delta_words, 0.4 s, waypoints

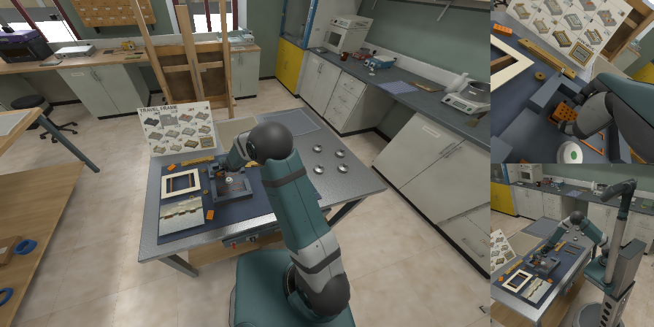R -133 722 556, -19 98 -1, -26 -4 97, 15, tips 15 26 124, 15 66 125, 7 45 62. Base. Head 1 49. Camera 779, 0 76 65, 100 0 0

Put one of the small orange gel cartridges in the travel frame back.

R down 7 tipaway 0 close 15t500507498i501493498m500500500 B500500500
